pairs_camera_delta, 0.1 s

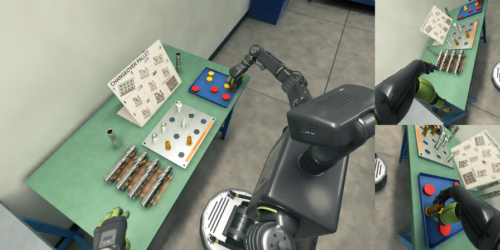R 292 -250 1267, 1 55 84, -92 34 -21, 16, tips 15 33 124, 24 64 125, 5 64 125, -9 40 61, -20 39 55. L -167 304 566, 0 55 84, 25 81 -53, 96, tips 15 12 123, 21 -106 124, 4 -106 125, -13 -107 122, -28 -104 102. Base. Camera 977, 0 -56 -83

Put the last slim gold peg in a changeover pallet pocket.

R: position x=-1 y=-11 z=-18 grip=-15 thumb thumb_x=+2 thumb_y=+23 thumb_z=-9 index index_x=-2 index_y=-13 index_z=-4 middle middle_x=+0 middle_y=-11 middle_z=-5 ring ring_x=+0 ring_y=+0 ring_z=-3 little little_x=+0 little_y=+0 little_z=-1 | base forward=+0 left=+0 turn_left=+0.0
